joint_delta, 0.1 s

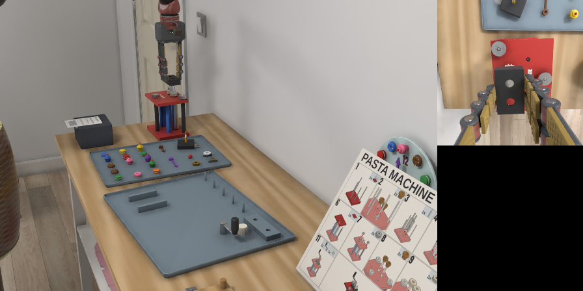R joints -11 51 15 47 0 67 -68, 814 158 209, 0 1 -100, -98 19 0, 38. Torso joints 311. Base. Camera -209 -1566 745, 54 76 -37, 81 -58 -1

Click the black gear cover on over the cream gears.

R500503501499500496500491 B500500500
